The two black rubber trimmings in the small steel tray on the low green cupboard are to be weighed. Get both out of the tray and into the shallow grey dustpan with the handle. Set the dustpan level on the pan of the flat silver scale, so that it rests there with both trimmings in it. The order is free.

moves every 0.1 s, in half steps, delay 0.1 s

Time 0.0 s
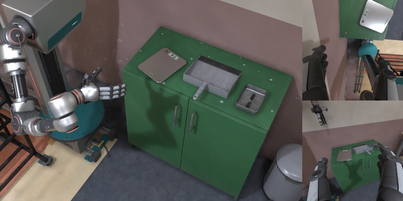C551 R460768490572516568569501427126t500425645i523574647m500574647r477574647e366818474 L504752641500600500449500414126t500576645i523426647m500426647r477426647e422674628

hold
Re515508509
Re539520527
Re555526538
Re559522540
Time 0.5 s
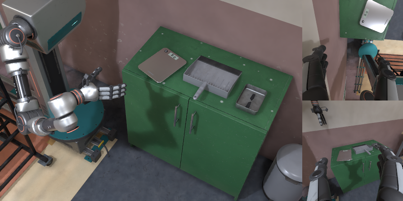C551 R460768490572516568568501427126t500425645i523574647m500574647r477574647e373822479 L504752641500600500449500414126t500576645i523426647m500426647r477426647e422675628

Re560516542
Re554510536
hold
hold
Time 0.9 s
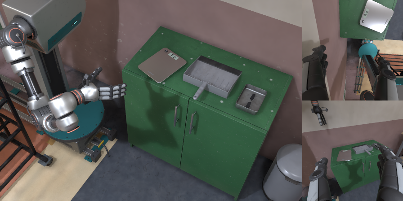C551 R460768490572516568569501427126t500425645i523574647m500574647r477574647e383825486 L504752641500600500449500414126t500576645i523426647m500426647r477426647e422675628

hold
hold
hold
B500500498
B502500490
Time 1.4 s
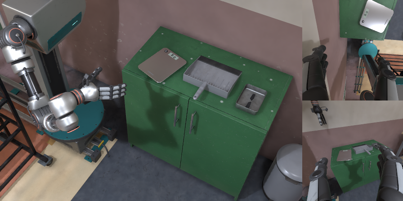C551 R460768490572516568569501427126t500425645i523574647m500574647r477574647e383825486 L504752641500600500449500414126t500576645i523426647m500426647r477426647e422675628

B504500476
B506500462
B508500450
B509501441
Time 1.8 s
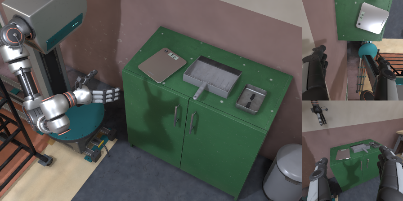C551 R451768482577516561562501421126t500425645i523574647m500574647r477574647e371825484 L508752628500600500442500419126t500576645i523426647m500426647r477426647e426675620

B510502434
B511501430
B512502428
B511504429
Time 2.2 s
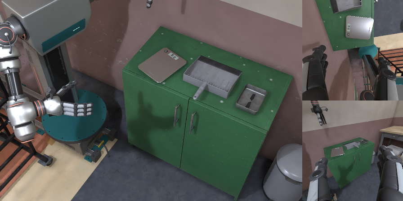C551 R430768467587516546547501412126t500425645i523574647m500574647r477574647e354825483 L512752601500600500428500431126t500576645i523426647m500426647r477426647e429675609

B510503433
B509503441
B507504450
B505503461
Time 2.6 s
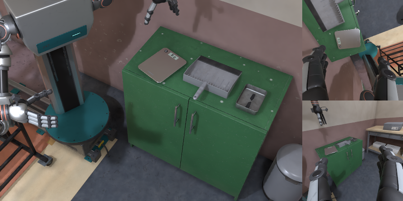C551 R403768456595516527527501404126t500425645i523574647m500574647r477574647e333825487 L512752570500600500415500447126t500576645i523426647m500426647r477426647e433675595

B502501473
B500499487
hold
hold
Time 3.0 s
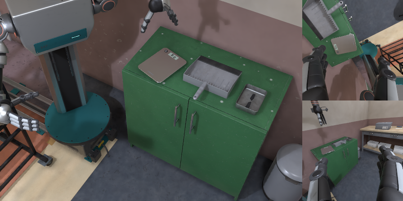C551 R391768453597516519519501402126t500425645i523574647m500574647r477574647e323825491 L509752557500600500411500455126t500576645i523426647m500426647r477426647e432675590

hold
hold
hold
hold
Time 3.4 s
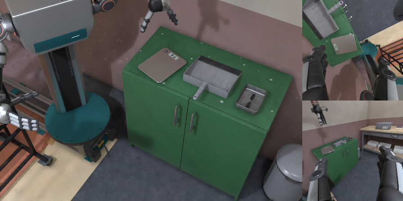C551 R391768453597516519519501402126t500425645i523574647m500574647r477574647e324825491 L509752558500600500411500454126t500576645i523426647m500426647r477426647e433675590

hold
hold
L522500490t500499500i500501500m500501500r500501500
L539500479t500493500i500507500m500507500r500507500
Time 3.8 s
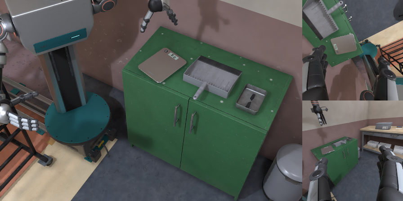C551 R391768453597516519519501402126t500425645i523574647m500574647r477574647e324825491 L510752557500600500411500455126t500576645i523426647m500426647r477426647e434675589

L530502483t500488500i500512500m500512500r500512500
L511502495t500489500i500511500m500511500r500511500
Lt500491500i500511500m500511500r500511500
Lt500493500i500511500m500511500r500511500
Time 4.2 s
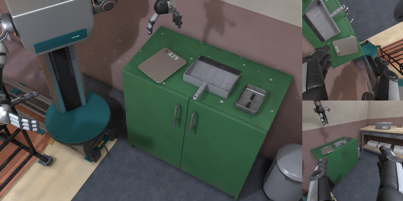C551 R392768453597516519519501402126t500425645i523574647m500574647r477574647e324825491 L515752555500600500411500455110t500565645i523437647m500437647r477437647e438675587

Lt500494500i500511500m500511500r500511500
Lt500494500i500511500m500511500r500511500
L501500497t500493500i500511500m500511500r500511500
L501500497t500492499i500511500m500511500r500511500
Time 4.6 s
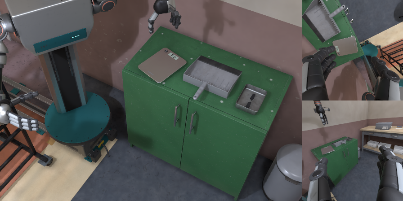C551 R391768453597516519519501402126t500425645i523574647m500574647r477574647e324825491 L515752555500600500411500455088t500557646i523452647m500452647r477452647e438675587

Lt500491499i500511500m500511500r500511500
Lt500490500i500510500m500510500r500510500
Lt500490500i500505500m500505500r500505500
Lt500490500i500504500m500504500r500504500
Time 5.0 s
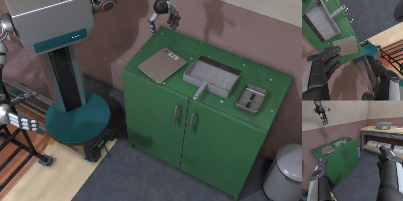C551 R391768453597516519519501402126t500425645i523574647m500574647r477574647e324825491 L515752554500600500411500455068t500549645i523463647m500463647r477463647e438675587

Lt500490500
L503500501502500499500t500499500
L512506504504498495500t500490499i500506499m500506499r500506499
L526512507507496488500t500497500i500501500m500501500r500501500e507502493
